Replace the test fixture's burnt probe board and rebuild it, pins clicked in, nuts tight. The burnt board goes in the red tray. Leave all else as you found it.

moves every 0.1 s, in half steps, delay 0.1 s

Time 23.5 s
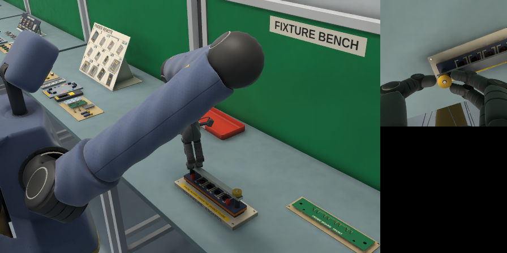C529 R492709559501600500514500401027t500474659i515524660m485524660e519580463

R498498501500594500500
R498498501500594500500e508510497
R499498498500594500500
R499498498500594500500
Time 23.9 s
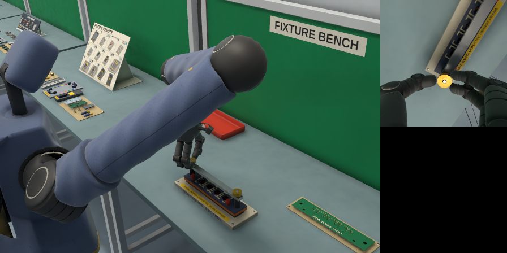C529 R492710559500600500438500421027t500474659i515524660m485524660e521583462

R497498500500594500500e508512494
R497498500500594500500
R497496500499596498500e508510497
R497498500499596498500
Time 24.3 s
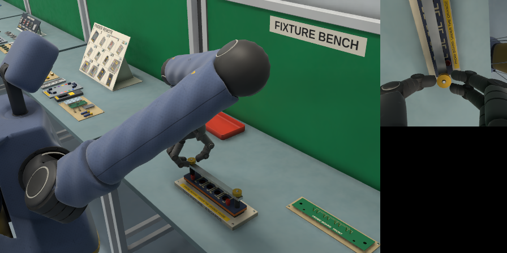C529 R492709559500600500402500480027t500474659i515524660m485524660e523585462

R497498500502594499500e506510495
R497498500502594499500
R497496500500594500500e506512495
R496498501500594500500
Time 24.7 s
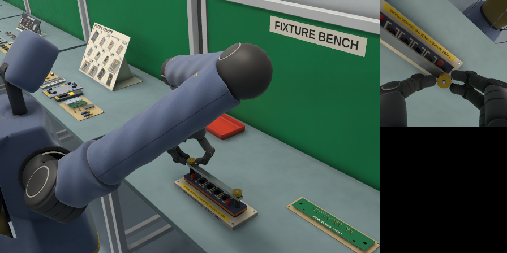C529 R492709558500600500413500549027t500474659i515524660m485524660e524587461

R496498501500594500500e508512497
R497498500500594500500
R496498501500594500500e508510497
R496498501500594500500
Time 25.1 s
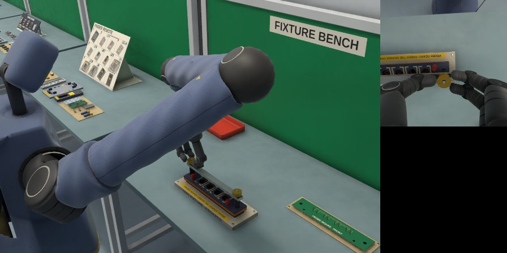C529 R492710558500600500466500594027t500474659i515524660m485524660e525589461

R496498501502594499500e505510496
R496500501502596499500
R496500501500584500500
R498500501500570500500e506510498
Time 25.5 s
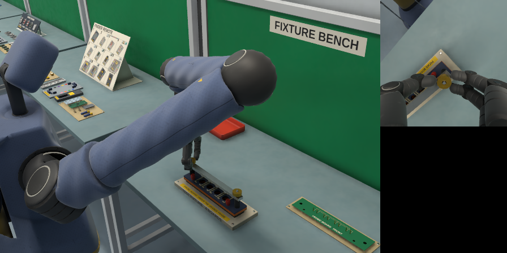C529 R491710558500600500526500597027t500474659i515524660m485524660e526590461

R498498501500544500500
R496496501500518500500
hold
hold
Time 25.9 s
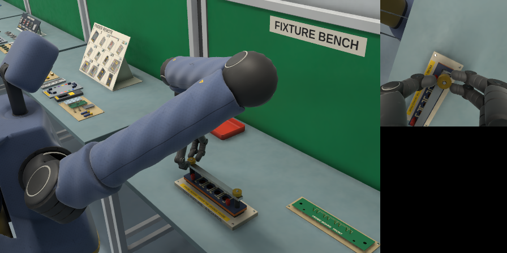C529 R491710558500600500551500586027t500474659i515524660m485524660e526591461

R498498501500496500500t500502499i500499500m500499500
R498498501500494500500t500506499i500496500m500495500
R497498500499488498500
R497498500499480498500t500499500i500496500m500495500
